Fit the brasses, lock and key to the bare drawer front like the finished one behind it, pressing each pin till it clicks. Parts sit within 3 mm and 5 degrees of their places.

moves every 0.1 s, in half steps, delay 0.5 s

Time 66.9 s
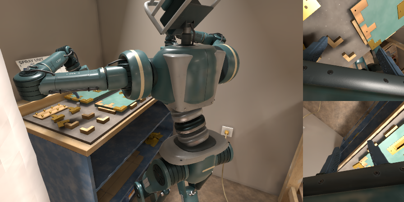C523 R528563517500600500411500455060e599526532 L420581467533593517588463529110e406545383

L493494507488470514500e500472521
L491494505490472512500e502470517
L490492504491472514500e504470516
L491492502492476512500e504474513
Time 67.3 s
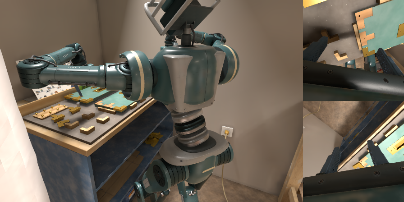C523 R528563517500600500411500455060e599526531 L422581472523597509577476559110e404538392

L492492500494478511500e505474512
L490492501495482510500e504480507
L492492500497484508500e504484504
L493494498498488507500e503488503
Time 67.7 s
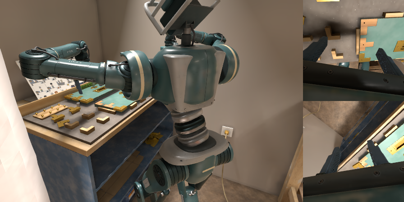C523 R528562517500600500411500455060e599526531 L420579474512599504563489577110e404532397

L494496500498492504500
L497498500500496503500
hold
hold
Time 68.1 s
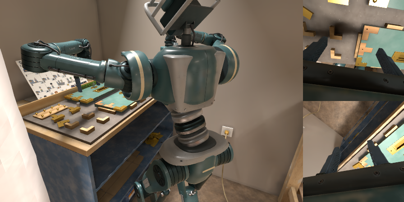C523 R528562517500600500411500455060e599526531 L418577474503600501550498587110e405526399

hold
L476518500500500500460
L449538500499500501460
L426552499497500500460
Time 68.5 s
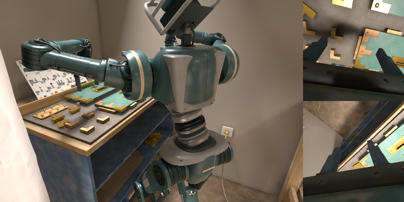C523 R528562517500600500411500455060e599526531 L418577474500600500547500588110e405525399

L414556500500500500460
L408556500500500500460
L409554499500500500460
L436548501499500501465
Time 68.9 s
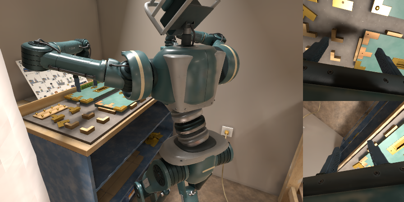C523 R528562517500600500411500455060e599526531 L414579474500600500547500589101e405525399

L469542501e497518506
L490524501501500501500e497518500
hold
hold
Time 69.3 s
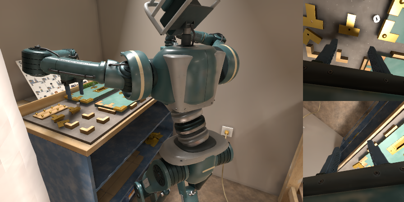C523 R528562517500600500411500455060e599526531 L396591474501600499546500589065e404530399

hold
L497518503500498500500
L494534505500496500500
L496538504
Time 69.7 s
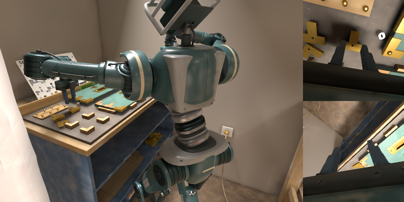C523 R528562517500600500411500455060e599526531 L390598474500600500546500589034e404533401

L499530501
L500522500
L500516500
L500510500
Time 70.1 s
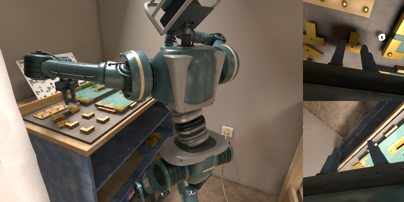C523 R528562517500600500411500455060e599526531 L389600475500600500545500589034e403534401

hold
hold
L500500500501500501480
hold
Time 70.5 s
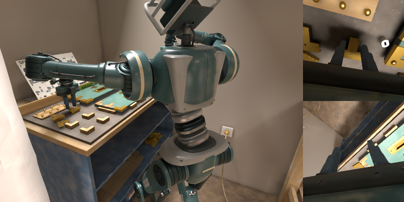C523 R528562517500600500411500455060e599526531 L389607475500600500545500589034e403536403

hold
hold
hold
hold
